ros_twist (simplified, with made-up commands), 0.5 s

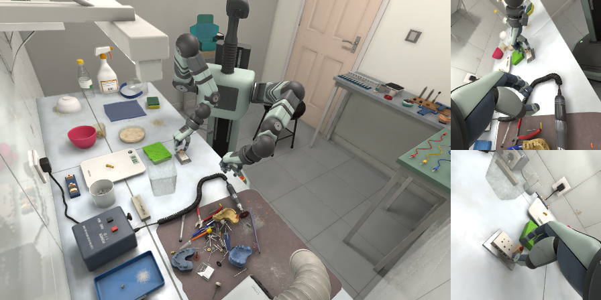R 396 -129 38, 7 -6 -100, 68 -72 9, 15, tips 13 20 105, 15 58 106, 6 38 53, -8 36 47. L 554 113 114, 0 0 -100, 35 94 -1, 24, tips 12 -21 105, 20 -58 105, 5 -58 105, -8 -34 55. Base. Camera 1197 128 728, -78 -6 -62, -16 98 11

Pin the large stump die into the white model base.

right_twist: {linear: {x: -0.001, y: 0.001, z: 0.004}, angular: {x: 0.00, y: 0.03, z: -0.01}}
right_gripper: {position: 0.011}
right_thumb: {thumb_x: -0.001, thumb_y: 0.003, thumb_z: -0.001}
right_index: {index_x: -0.004, index_y: -0.008, index_z: -0.002}
right_middle: {middle_x: 0.000, middle_y: -0.002, middle_z: 0.018}
right_ring: {ring_x: 0.000, ring_y: -0.004, ring_z: 0.016}
left_twist: {linear: {x: 0.000, y: 0.000, z: 0.000}, angular: {x: 0.00, y: 0.00, z: 0.00}}
left_gripper: {position: 0.024}
left_thumb: {thumb_x: 0.000, thumb_y: 0.000, thumb_z: 0.000}
left_index: {index_x: 0.000, index_y: 0.000, index_z: 0.000}
left_middle: {middle_x: 0.000, middle_y: 0.000, middle_z: 0.000}
left_ring: {ring_x: 0.000, ring_y: 0.000, ring_z: 0.000}
cmd_vel: {linear: {x: 0.000, y: 0.000}, angular: {z: 0.000}}
